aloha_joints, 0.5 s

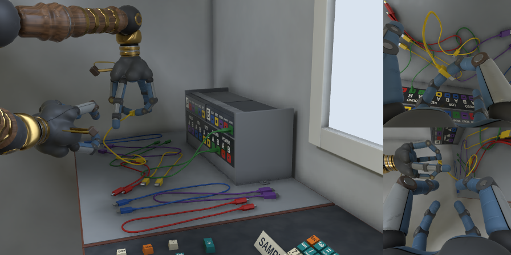R joints 67 78 -141 138 -64 -31 -22, 481 -9 979, 55 82 -18, -66 29 -70, 55, tips 0 -37 179, 37 0 179, 0 37 179, -37 0 179. L joints -64 79 91 110 -79 -92 -80, 630 147 965, 0 0 -100, -83 55 0, 6, tips 0 12 161, 116 0 177, 0 -13 161, -115 0 177. Torso joints 346. Base. Camera 460 -1056 1209, 27 93 -23, 96 -29 -3
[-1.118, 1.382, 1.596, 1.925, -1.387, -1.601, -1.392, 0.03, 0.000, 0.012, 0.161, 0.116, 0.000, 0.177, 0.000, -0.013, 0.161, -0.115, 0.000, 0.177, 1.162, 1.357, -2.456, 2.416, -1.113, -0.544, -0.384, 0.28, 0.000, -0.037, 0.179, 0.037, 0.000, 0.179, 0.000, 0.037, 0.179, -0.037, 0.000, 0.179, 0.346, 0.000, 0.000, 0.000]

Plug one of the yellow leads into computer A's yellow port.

[-1.116, 1.382, 1.596, 1.923, -1.387, -1.601, -1.392, 0.00, 0.000, 0.006, 0.156, 0.116, 0.000, 0.177, 0.000, -0.002, 0.153, -0.115, 0.000, 0.177, 1.041, 1.402, -2.305, 2.354, -0.970, -0.538, -0.351, 0.28, 0.000, -0.037, 0.179, 0.038, 0.000, 0.179, 0.000, 0.037, 0.179, -0.037, 0.000, 0.179, 0.346, 0.000, 0.000, 0.000]
